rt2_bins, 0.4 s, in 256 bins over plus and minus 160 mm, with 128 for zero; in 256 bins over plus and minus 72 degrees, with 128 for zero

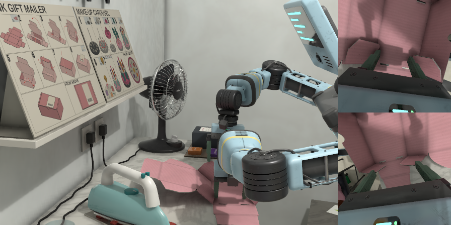R 504 -145 87, 0 7 -100, 99 14 1, 109. L 473 31 26, 7 -41 -91, -99 -14 -1, 76. Base. Camera 388 1389 558, 20 -96 -20, -98 -21 1

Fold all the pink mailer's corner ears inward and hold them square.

0 125 128 127 128 128 128 1 128 128 128 128 128 128 79 128 128 128
